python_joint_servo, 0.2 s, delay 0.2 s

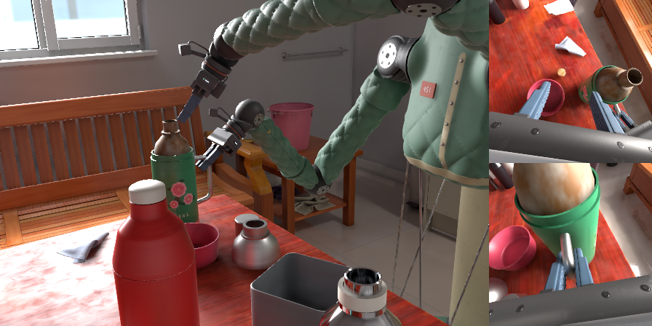R joints 15 29 -8 129 -158 85 20, 734 -300 167, 78 8 -62, 10 -99 0, 13. L joints 113 19 -107 103 -104 59 66, 810 -141 353, 53 -24 -81, -42 -91 0, 63. Torso joints 619. Base. Camera 1090 975 573, -34 -89 -29, -93 37 -4
right.servo_j([0.265, 0.515, -0.136, 2.255, -2.753, 1.482, 0.347])
right.gripper.move(0.013)
left.servo_j([1.978, 0.330, -1.865, 1.792, -1.815, 1.022, 1.159])
left.gripper.move(0.063)
torso.move(0.619)
base.move(0.000, 0.000, 0.000)

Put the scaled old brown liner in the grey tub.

right.servo_j([0.265, 0.514, -0.138, 2.256, -2.759, 1.484, 0.349])
right.gripper.move(0.000)
left.servo_j([1.940, 0.174, -1.831, 1.658, -1.783, 0.980, 1.061])
